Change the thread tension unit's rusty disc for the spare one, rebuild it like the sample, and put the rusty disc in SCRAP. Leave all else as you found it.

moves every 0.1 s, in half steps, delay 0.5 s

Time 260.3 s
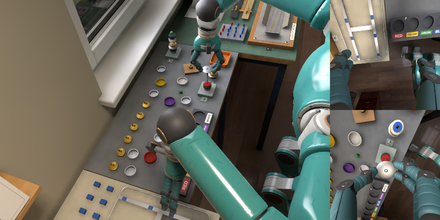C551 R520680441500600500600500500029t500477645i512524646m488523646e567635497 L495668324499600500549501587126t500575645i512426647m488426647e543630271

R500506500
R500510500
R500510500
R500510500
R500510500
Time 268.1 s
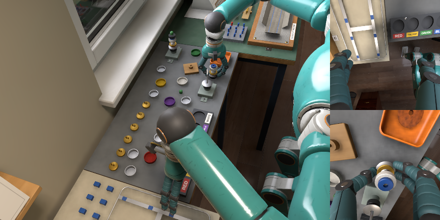C551 R527705462500600500600500500029t500477645i512523646m488523646e581649513 L495668325499600500549501587126t500575645i512426647m488426647e543630271

R487430467
R481440455
R478452447
R479472445
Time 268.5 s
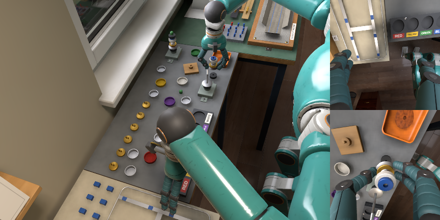C551 R527695461500600500600500500029t500476645i512523646m488523646e581643512 L495668325499600500549501587126t500575645i512426647m488426647e543630271

R480488451
R485500466
R491506482
R497506493
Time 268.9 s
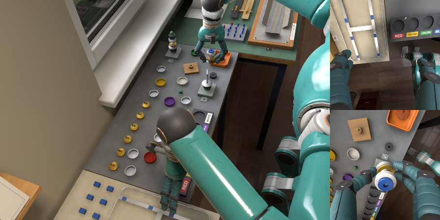C551 R523678452500600500600500500029t500476645i512523646m488523646e575635506 L495668324499600500549501587126t500575645i512426647m488426647e543629271

hold
hold
hold
R500500500
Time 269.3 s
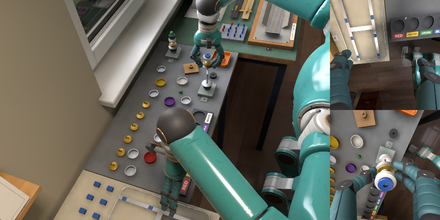C551 R520676443500600500600500500029t500476645i512523646m488523646e568633498 L495668324499600500549501587126t500575645i512426647m488426647e543629271

R500502498e502494500
R500504498
R500504498
R500506498
R500504498
